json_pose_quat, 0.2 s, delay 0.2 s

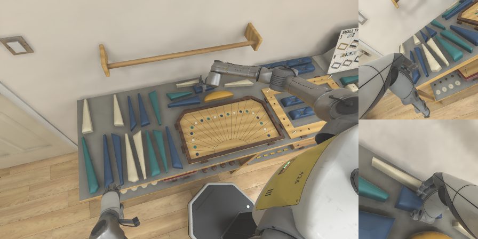R 692 -400 842, 0 0 -100, 78 -63 0, 35, tips 14 25 134, 24 76 135, 6 76 135, -11 75 131. L 481 399 973, 0 0 -100, -91 42 0, 104, tips 9 10 133, 25 -112 135, 6 -113 135, -11 -113 131. Base. Camera 279 302 1839, 31 -37 -88, -71 -70 4
{"right": {"position": [0.692, -0.400, 0.842], "rotation": [0.002, -0.902, -0.432, 0.000], "gripper": 0.035, "thumb": [0.014, 0.025, 0.134], "index": [0.024, 0.076, 0.135], "middle": [0.006, 0.076, 0.135], "ring": [-0.011, 0.075, 0.131]}, "left": {"position": [0.481, 0.399, 0.973], "rotation": [0.000, -0.537, 0.844, -0.002], "gripper": 0.104, "thumb": [0.009, 0.010, 0.133], "index": [0.025, -0.112, 0.135], "middle": [0.006, -0.113, 0.135], "ring": [-0.011, -0.113, 0.131]}, "base": [0.000, 0.000, 0.000]}

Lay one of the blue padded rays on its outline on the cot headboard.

{"right": {"position": [0.690, -0.388, 0.887], "gripper": 0.020, "thumb": [0.016, 0.044, 0.129], "index": [0.024, 0.064, 0.133], "middle": [0.006, 0.069, 0.134], "ring": [-0.011, 0.072, 0.131]}, "left": {"middle": [0.007, -0.113, 0.135]}}
